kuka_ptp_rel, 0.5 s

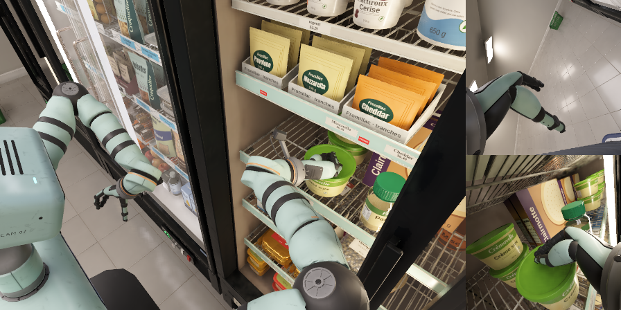R joints 114 55 -97 101 66 -101 -147, 667 -167 1154, 91 24 -33, 26 -97 0, 0, tips 12 34 105, 18 42 105, 4 42 105. L joints 108 66 -109 137 -104 124 -37, 241 261 947, -42 0 -91, 32 -93 -15, 80, tips 13 7 104, 17 -86 105, 3 -85 105. Torso joints 223. Camera 162 -391 1660, 48 55 -69, 72 -69 -5

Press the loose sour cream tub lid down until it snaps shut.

R: PTP_REL {A1 -1.25, A2 -0.65, A3 -0.50, A4 -0.36, A5 -1.29, A6 0.37, A7 0.91}
R: SET_thumb({thumb_x 0.6, thumb_y 0.6, thumb_z -1.0})
R: SET_index({index_x 0.2, index_y -1.4, index_z 0.3})
L: PTP_REL {A1 0.14, A2 -0.23, A3 -0.13, A4 -0.59, A5 0.00, A6 0.20, A7 -0.58}
L: GRIP(79.9)
